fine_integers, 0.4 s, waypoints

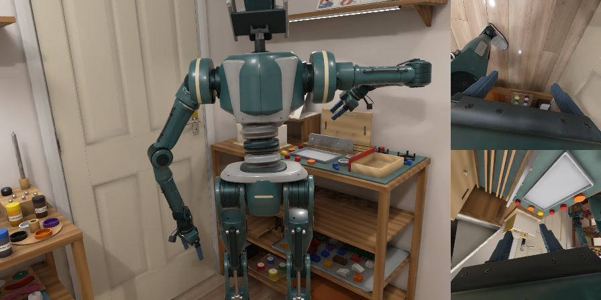R 420 -323 1065, 30 65 -69, -94 6 -35, 56. L 130 328 514, 14 -14 -98, 72 70 0, 110. Base. Camera -1256 -23 1387, 95 12 -28, 11 -99 -6
42039,-32253,106479,-17264,16074,3121,5575,13030,32750,51385,11498,27212,-1143,11000,0,0,0

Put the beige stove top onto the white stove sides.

41708,-46613,103651,-12452,16100,4339,5575,13042,32744,51375,11500,27218,-1143,11000,11,16,0
